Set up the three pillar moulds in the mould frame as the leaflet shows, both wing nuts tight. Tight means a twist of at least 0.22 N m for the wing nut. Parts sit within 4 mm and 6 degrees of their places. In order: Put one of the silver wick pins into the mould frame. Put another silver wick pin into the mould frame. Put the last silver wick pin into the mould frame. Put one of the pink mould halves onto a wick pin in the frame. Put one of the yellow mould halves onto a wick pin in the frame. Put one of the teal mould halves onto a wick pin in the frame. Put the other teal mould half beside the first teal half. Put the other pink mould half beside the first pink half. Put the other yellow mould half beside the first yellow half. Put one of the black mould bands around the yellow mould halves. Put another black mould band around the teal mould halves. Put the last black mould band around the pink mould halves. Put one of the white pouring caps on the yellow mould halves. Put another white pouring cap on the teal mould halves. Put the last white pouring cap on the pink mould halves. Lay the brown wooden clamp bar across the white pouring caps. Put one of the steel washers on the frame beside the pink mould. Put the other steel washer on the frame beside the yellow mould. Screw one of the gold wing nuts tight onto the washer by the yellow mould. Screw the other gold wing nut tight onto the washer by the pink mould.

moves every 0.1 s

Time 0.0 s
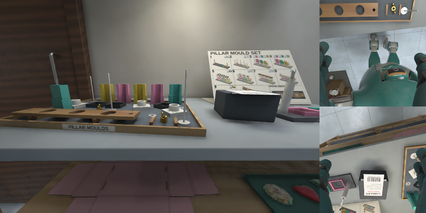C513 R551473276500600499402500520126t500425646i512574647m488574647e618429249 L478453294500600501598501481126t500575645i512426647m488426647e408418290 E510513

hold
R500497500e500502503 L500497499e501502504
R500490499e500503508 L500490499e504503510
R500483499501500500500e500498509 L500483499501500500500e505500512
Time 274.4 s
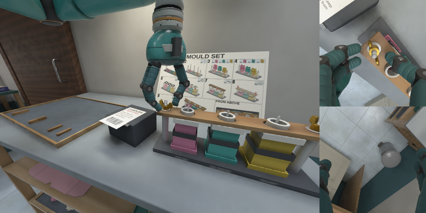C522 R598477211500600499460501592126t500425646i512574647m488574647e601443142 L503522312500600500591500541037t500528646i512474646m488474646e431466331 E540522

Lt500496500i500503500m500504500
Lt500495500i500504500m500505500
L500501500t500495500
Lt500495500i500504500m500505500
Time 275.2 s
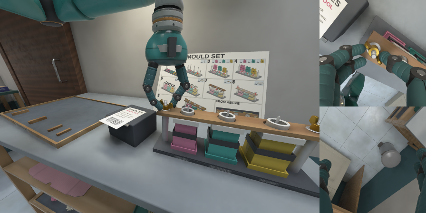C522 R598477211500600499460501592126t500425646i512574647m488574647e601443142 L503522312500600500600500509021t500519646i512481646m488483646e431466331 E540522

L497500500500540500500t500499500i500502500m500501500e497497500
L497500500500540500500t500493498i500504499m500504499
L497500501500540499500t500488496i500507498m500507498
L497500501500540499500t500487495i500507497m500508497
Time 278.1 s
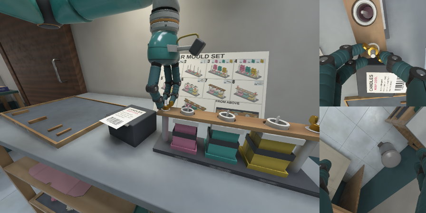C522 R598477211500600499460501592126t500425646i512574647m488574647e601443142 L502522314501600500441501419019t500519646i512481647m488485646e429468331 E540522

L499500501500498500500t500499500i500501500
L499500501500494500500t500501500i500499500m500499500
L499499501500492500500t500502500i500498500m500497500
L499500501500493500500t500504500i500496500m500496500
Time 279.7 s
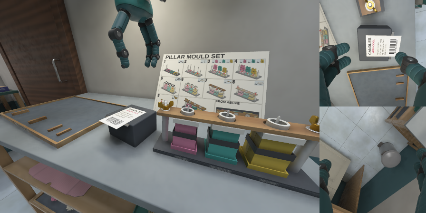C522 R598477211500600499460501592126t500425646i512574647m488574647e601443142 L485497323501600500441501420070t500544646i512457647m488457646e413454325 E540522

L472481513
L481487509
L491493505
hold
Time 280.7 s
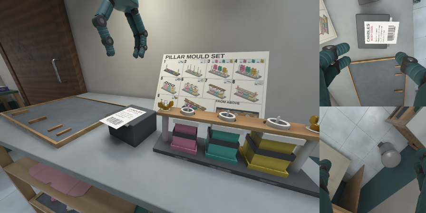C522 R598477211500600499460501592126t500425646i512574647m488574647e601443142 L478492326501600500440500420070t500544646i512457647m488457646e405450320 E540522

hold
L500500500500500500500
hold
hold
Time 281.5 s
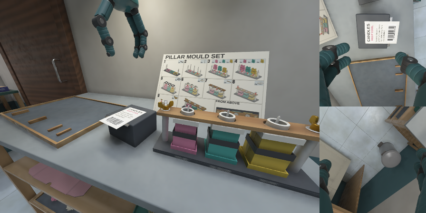C522 R598477211500600499460501592126t500425646i512574647m488574647e601443142 L478492326501600500440501420070t500544646i512457647m488457646e405450320 E540522

done
